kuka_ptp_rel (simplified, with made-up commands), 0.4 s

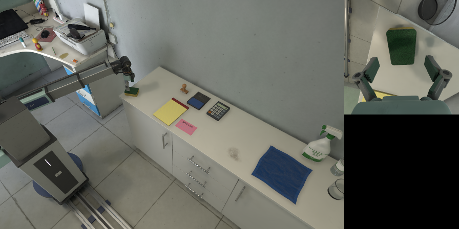R joints 114 97 195 203 0 -97 39, -291 -782 458, 0 0 -100, 46 -89 0, 95. Torso joints 562. Base. Camera -1381 -8 1648, 42 -49 -77, -77 -64 -1

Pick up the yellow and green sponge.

PTP_REL {A1 -0.04, A2 -2.72, A3 -1.7, A4 -1.8, A5 0.00, A6 2.72, A7 0.05}
